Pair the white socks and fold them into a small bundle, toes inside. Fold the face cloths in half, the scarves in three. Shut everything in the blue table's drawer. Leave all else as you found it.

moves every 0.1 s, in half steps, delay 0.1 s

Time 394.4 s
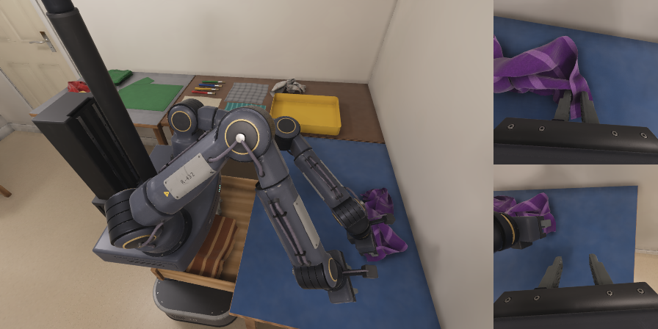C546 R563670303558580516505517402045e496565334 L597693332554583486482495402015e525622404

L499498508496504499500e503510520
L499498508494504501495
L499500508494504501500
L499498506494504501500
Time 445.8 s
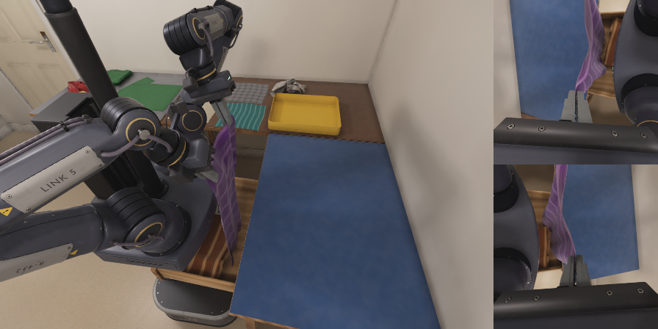C546 R477601338539588526592465481002e398555269 L484595382532594488408534520001e481552464

R529502494 L527502494500498498500
R535502493499502496500 L535502493499498496500
R541502490 L541504492499500496500
R543502492499500496500 L543504492499500496500
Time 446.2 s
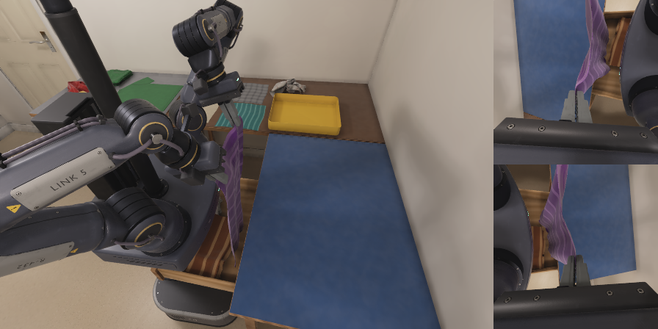C546 R484602337541588526591463480002e400551272 L491595380534593488409536520001e482552464

R543504492 L543504492
R543506490499500496500 L543506492497500496500
R545506489 L543506492497500496500
R545506491499500496500 L543506492499500496500
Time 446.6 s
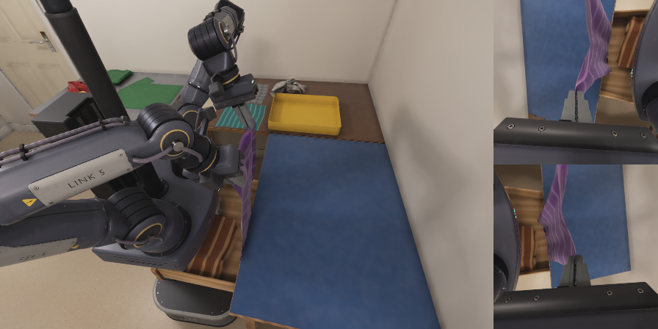C546 R494603335542587526590462481002e405547276 L500597378536592487410538519001e483552463

R543506492 L543506490499500496500
R543506490499502496500 L543508490499500496500
R543508490497502496500 L541508490499500496500e517508493
R543508492497500494500 L541508492499500494500e519510493
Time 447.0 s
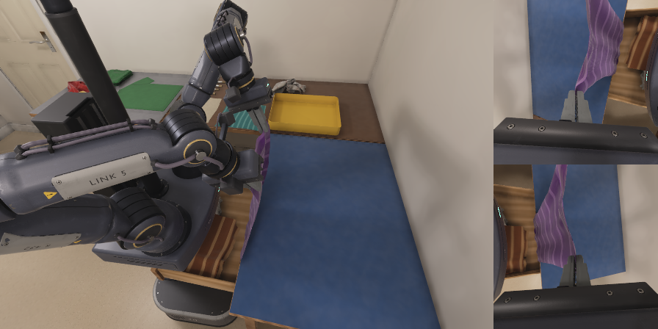C546 R503604332544586525589460480002e410542281 L510598376538591487411540519001e486553461

R543508492499500494500 L543510492497500494500
R541510492 L541510492497500494500
R541512490499500496500 L539512492499500494500
R541512490499500494500 L539512490499500494500
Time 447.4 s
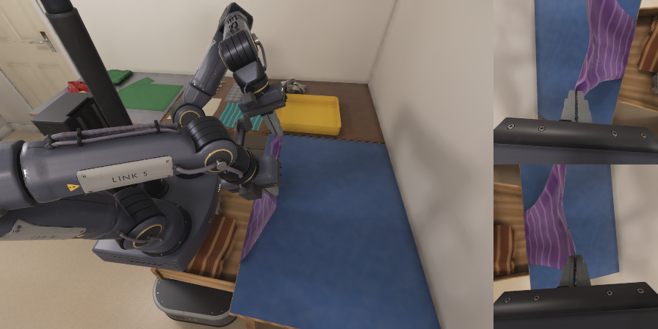C546 R513607331547585524588457481002e416538286 L519601374541590486412544519001e490555460

R539514490499500494500 L539514490
R539514490499500494500 L539514490499500496500
R541514490499500494500 L541516492499500494500e523516493
R541514492 L539516492499500494500e523518495
